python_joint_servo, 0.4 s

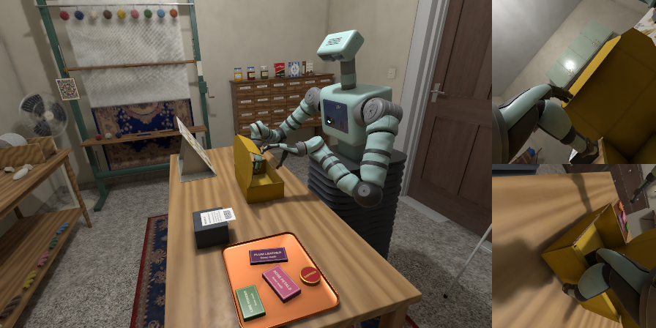R joints 37 32 -26 111 84 -110 -8, 470 -135 49, 25 -27 -93, 7 96 -26, 17, tips 12 28 103, 18 58 105, 3 57 105. L joints 33 34 -54 137 -10 -97 92, 458 80 176, 76 -4 -65, -64 8 -76, 81, tips 12 8 103, 18 -92 102, 4 -93 103. Torso joints 213. Base. Camera 788 1000 576, -22 -90 -39, -96 26 -6
right.servo_j([0.649, 0.553, -0.445, 1.941, 1.473, -1.925, -0.148])
right.gripper.move(0.017)
right.move_thumb(0.012, 0.028, 0.103)
right.move_index(0.018, 0.058, 0.105)
right.move_middle(0.003, 0.057, 0.105)
left.servo_j([0.570, 0.590, -0.938, 2.389, -0.181, -1.690, 1.607])
left.gripper.move(0.081)
left.move_thumb(0.012, 0.008, 0.103)
left.move_index(0.018, -0.092, 0.102)
left.move_middle(0.004, -0.093, 0.103)
torso.move(0.213)
base.move(0.000, 0.000, 0.000)

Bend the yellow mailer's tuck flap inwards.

right.servo_j([0.732, 0.633, -0.429, 2.062, 1.615, -2.017, 0.129])
right.gripper.move(0.038)
right.move_thumb(0.012, 0.014, 0.104)
right.move_index(0.017, 0.067, 0.105)
right.move_middle(0.004, 0.067, 0.105)
left.servo_j([0.534, 0.753, -0.643, 2.478, 0.387, -1.717, 1.488])
left.gripper.move(0.079)
left.move_thumb(0.012, 0.003, 0.104)
left.move_index(0.018, -0.085, 0.105)
left.move_middle(0.004, -0.090, 0.104)
